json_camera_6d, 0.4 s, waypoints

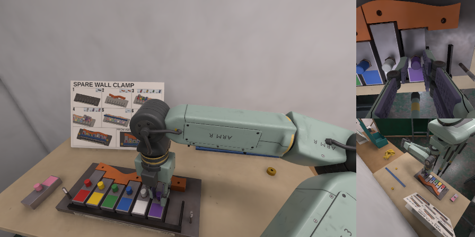R -55 214 422, -1 86 52, 96 15 -22, 25. Base. Camera 480, 0 -84 -54
{"arm": {"position": [-0.055, 0.214, 0.422], "rotation": [0.269, -0.493, 0.827, 0.963, 0.151, -0.223], "gripper": 0.025}, "base": [0.000, 0.000, 0.000]}

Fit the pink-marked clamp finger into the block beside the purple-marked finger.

{"arm": {"position": [-0.054, 0.170, 0.394], "rotation": [0.269, -0.494, 0.827, 0.963, 0.150, -0.224], "gripper": 0.025}, "base": [0.000, 0.000, 0.000]}
